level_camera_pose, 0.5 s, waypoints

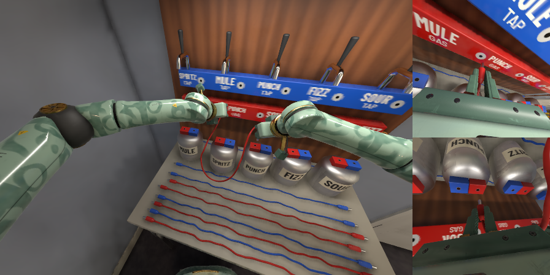R 215 370 401, -9 79 60, -99 -1 -15, 14. L 61 331 489, 44 56 70, 89 -35 -28, 14. Base. Camera 613, 0 69 72, 100 0 0
R554592350491579560401499485014 L515583372544556570589465472014 B500500500

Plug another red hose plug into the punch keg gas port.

R554593350491579560401499485000 L515583372544556571590465472001
